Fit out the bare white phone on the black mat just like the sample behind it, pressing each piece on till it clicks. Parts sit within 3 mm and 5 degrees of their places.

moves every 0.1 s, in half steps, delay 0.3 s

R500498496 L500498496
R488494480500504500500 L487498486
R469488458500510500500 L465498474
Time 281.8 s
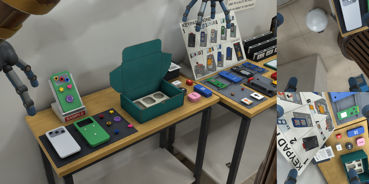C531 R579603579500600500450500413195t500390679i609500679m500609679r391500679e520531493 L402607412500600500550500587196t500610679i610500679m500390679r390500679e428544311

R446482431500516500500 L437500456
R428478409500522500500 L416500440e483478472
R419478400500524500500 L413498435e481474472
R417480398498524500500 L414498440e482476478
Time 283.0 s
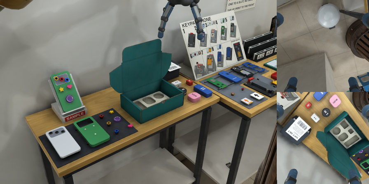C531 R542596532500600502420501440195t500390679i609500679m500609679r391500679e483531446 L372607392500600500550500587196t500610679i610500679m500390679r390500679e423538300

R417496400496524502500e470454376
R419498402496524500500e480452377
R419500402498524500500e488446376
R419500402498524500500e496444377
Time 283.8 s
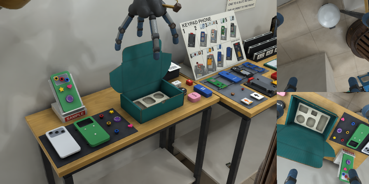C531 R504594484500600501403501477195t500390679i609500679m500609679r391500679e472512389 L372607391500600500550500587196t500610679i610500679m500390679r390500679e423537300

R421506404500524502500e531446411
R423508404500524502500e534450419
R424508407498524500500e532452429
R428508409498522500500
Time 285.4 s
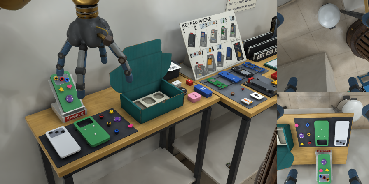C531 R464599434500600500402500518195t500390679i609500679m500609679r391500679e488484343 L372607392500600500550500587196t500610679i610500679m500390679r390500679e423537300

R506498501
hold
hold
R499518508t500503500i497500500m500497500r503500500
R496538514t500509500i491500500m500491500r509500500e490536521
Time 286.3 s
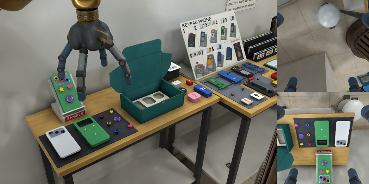C531 R464603436500600500402500518191t500394679i605500679m500605679r395500679e488488345 L373607391500600500550500587196t500610679i610500679m500390679r390500679e423538300

R487568527t500505500i489500500m500489500r511500500
R487568525t500506500i496500500m500496500r504500500e491552539
R489566527t500508500i496500500m500496500r504500500e495554540
R491568527i501500500m500501500r499500500
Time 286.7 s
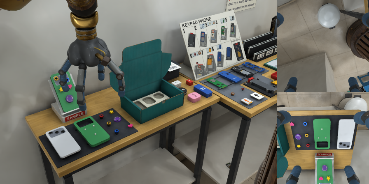C531 R461616441501600500402501518167t500405679i592500679m500592679r408500679e484498352 L372607392500600500550500587196t500610679i610500679m500390679r390500679e423537300

R489570525t500506501i484500500m500484500r516500500
R489570523t500499500i499500500m500499500r501500500
R490568521502498502500t500500499i499500500m500499500r501500500e501548540
R491568521t500501499i505500499m500505499r495500499e505552541
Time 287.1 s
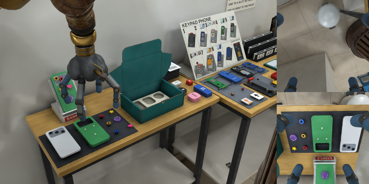C531 R457633447501600500402501517150t500415679i585500679m500585679r415500679e483509361 L372607391500600500550500587196t500610679i610500679m500390679r390500679e423537300

R494568517e507550541 L504496500
R496564516e507546543
R497550512i501500500m500501500r499500500e504536537
R497534508e503526527
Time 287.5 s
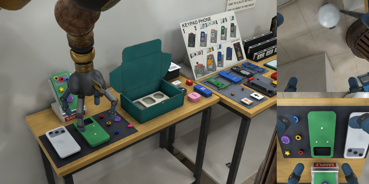C531 R454649452501600500401500517145t500416679i581500679m500581679r419500679e482520370 L372607392500600500550500587196t500610679i610500679m500390679r390500679e423537300

R502516504
hold
hold
R502514502498498500500t500503500i497500500m500497500r503500500
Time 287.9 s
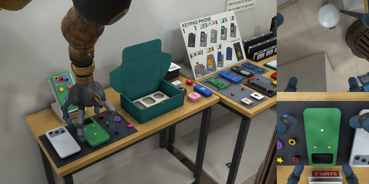C531 R452661454500600500401500516145t500418679i582500679m500582679r418500679e484527377 L373607392500600500550500587196t500610679i610500679m500390679r390500679e423538300

R502528504t500509500i491500500m500491500r509500500
R504530504t500512500i488500500m500488500r512500500
R502524502i488500500m500488500r512500500
R504514500t500505500i488500500m500488500r512500500
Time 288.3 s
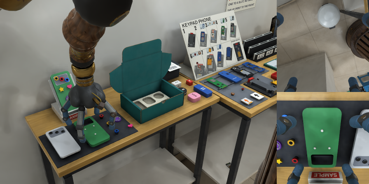C531 R452663454500600500401500516144t500418679i582500679m500582679r418500679e484529378 L373607391500600500550500587196t500610679i610500679m500390679r390500679e423537300

Rt500506500i488500500m500488500r512500500
Rt500510500i495500500m500495500r505500500
Rt500503499i494499499m499495499r506501499
Rt500510498i483498497m499482497r519501497
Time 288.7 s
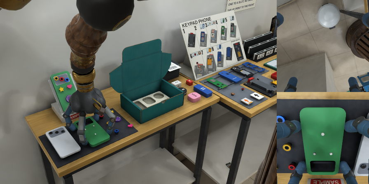C531 R452669455500600500401501516121t500429679i570500679m500570679r430500679e485532381 L373607392500600500550500587196t500610679i610500679m500390679r390500679e423537300

Rt500518496i471498493m499470493r531500493
Rt500520496i469497492m499468492r534501492
Ri473494494m494471493r533503492
R502496496i473491494m491479495r531506493
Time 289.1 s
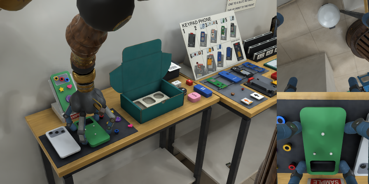C531 R452668455500600500401500516114t500433678i566502679m501567679r431499679e485532381 L373607391500600500550500587196t500610679i610500679m500390679r390500679e423537300

R502488498i473490494
R500478498i473489494m490480495r531508493
R495468495
R485464490i473487494m489479495r530509493
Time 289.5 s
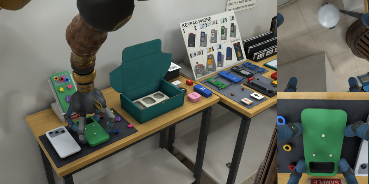C531 R452669455500600500401500515103t500436678i562505678m505558677r435496678e485532381 L373607392500600500550500587196t500610679i610500679m500390679r390500679e423537300

R465472476e495484487
R448484462i473486493m487479495e499490490
R435492452i473485493r531510493e496492496
R433498452e498496502
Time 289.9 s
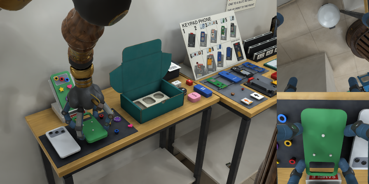C531 R450662454500600500401500516103t500436678i562505678m505559677r435496678e483527378 L373607391500600500550500587196t500610679i610500679m500390679r390500679e423537300

R442504459500502500500i473484494m486480495r531511493
R455506469i474483493m485480495r531511492
R472506479500500502500
R485504488
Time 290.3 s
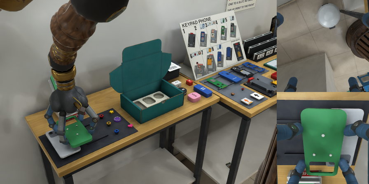C531 R437661443500600500401500516104t500436678i563504678m505559678r435497678e483525376 L373607391500600500550500587196t500610679i610500679m500390679r390500679e423538300

R495500493i474481493m483480495r531512492
hold
hold
Ri474481493m482480495r530514493
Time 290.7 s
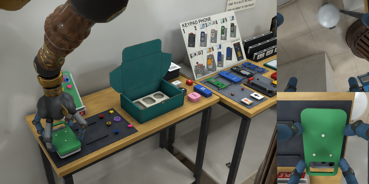C531 R429662438500600500401500516104t500435678i563504678m505559678r435497678e483526377 L373607392500600500550500587196t500610679i610500679m500390679r390500679e423537300

R504500502
R504504502500498500500i475481493m480480494
R504506502500496500500
R502508500
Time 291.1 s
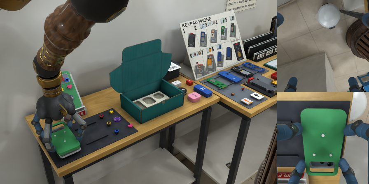C531 R429662438500600500401500516104t500435678i563504678m505559678r435497678e483526377 L373607391500600500550500587196t500610679i610500679m500390679r390500679e423537300

R502512500500498502500
R504514500r530515493
R504514500
R504514500
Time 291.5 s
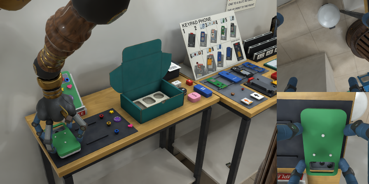C531 R429664438500600500401500514104t500435678i563504678m504559678r435497678e483527378 L373607392500600500550500587196t500610679i610500679m500390679r390500679e423537300

R504514502
R504520502
R504524502i473496494m496477494r530503494
R504524502
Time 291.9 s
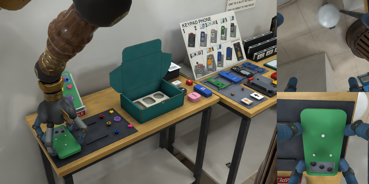C531 R429667438500600500401500514104t500435678i563504678m504559678r434497678e484529379 L373607391500600500550500587196t500610679i610500679m500390679r390500679e423537300

hold
hold
hold
R504506498t500513498i480496496m496484497r521504496
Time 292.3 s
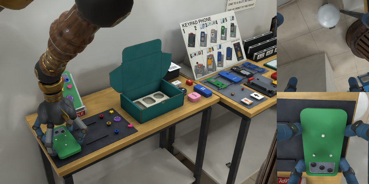C531 R429668438500600500401500513103t500435678i562505677m506558677r436495678e484529381 L373607391500600500550500587196t500610679i610500679m500390679r390500679e423537300

R504496498t500504499i493499499m498495499r507502499
R504496498t500499500i500499500m500501500r499500500
R504494498t500499500i501499500r499500500
Rt500499500i501499500m500501500r499501500
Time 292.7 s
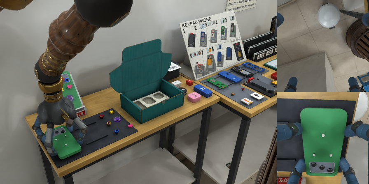C531 R429667438500600500401500514103t500435678i562505678m507558677r437495678e483529381 L373607392500600500550500587196t500610679i610500679m500390679r390500679e423537300

Rt500498500i502499500m499502500r498501500
R504490502t500495500i506498500m498507500r494502500
R506482503t500487500i513496500m495518501r487504500
R517464508t500489501i515495501m494519502r488504501
